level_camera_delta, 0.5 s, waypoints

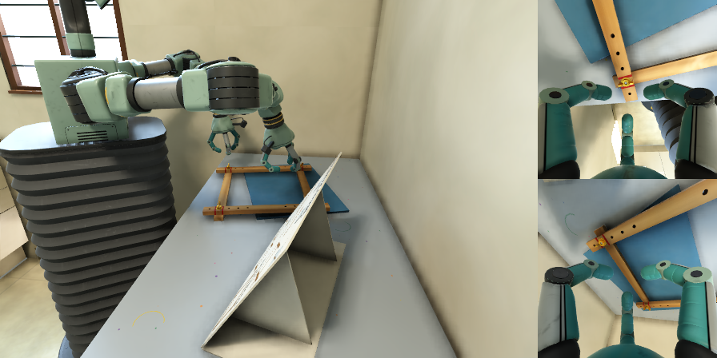R 63 349 872, 29 95 11, -57 9 81, 42, tips 0 -29 133, 25 14 132, -25 14 133. L -165 398 1163, 12 99 2, 30 -2 -95, 48, tips 0 33 133, 27 -16 133, -27 -16 132. Base. Camera 500, 1 41 91, 100 -1 0

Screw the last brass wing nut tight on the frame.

R499500500500498500501t500499500i500500500m499500500 L495450485502500477501t500500501i500501500m500500500 B500500500
